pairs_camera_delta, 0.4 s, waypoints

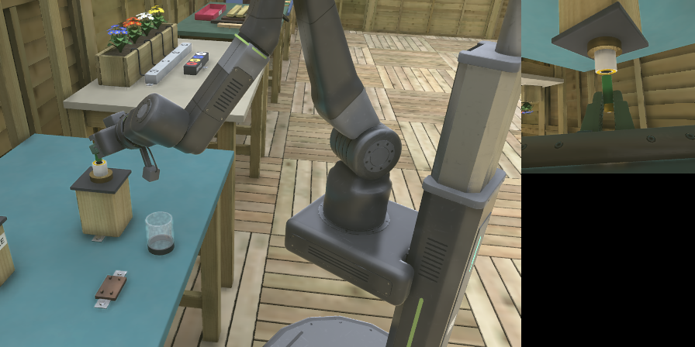R -336 -56 959, -71 17 68, -60 37 -71, 13. Base. Camera 628, 4 -88 -48

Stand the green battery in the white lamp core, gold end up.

position x=+0 y=+6 z=+3 grip=-4 | base forward=+0 left=+0 turn_left=+0.0
